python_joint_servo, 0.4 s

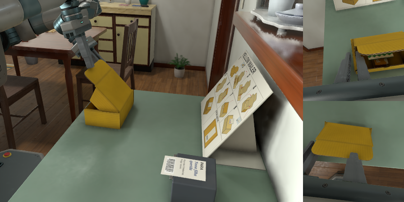R joints 116 22 -88 98 99 -95 78, 612 -52 219, 28 -1 -96, -4 -100 0, 0. L joints 110 31 -96 125 62 -85 95, 634 84 145, 69 -4 -72, -4 -100 2, 14. Torso joints 498. Base. Camera 974 -924 541, -13 88 -45, 99 16 4
right.servo_j([2.022, 0.377, -1.543, 1.705, 1.735, -1.651, 1.369])
right.gripper.move(0.000)
left.servo_j([1.921, 0.537, -1.683, 2.180, 1.083, -1.480, 1.663])
left.gripper.move(0.014)
torso.move(0.498)
base.move(0.000, 0.000, 0.000)

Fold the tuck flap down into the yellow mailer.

right.servo_j([2.018, 0.378, -1.546, 1.705, 1.731, -1.648, 1.368])
left.servo_j([1.900, 0.676, -1.596, 1.886, 1.468, -1.287, 1.095])
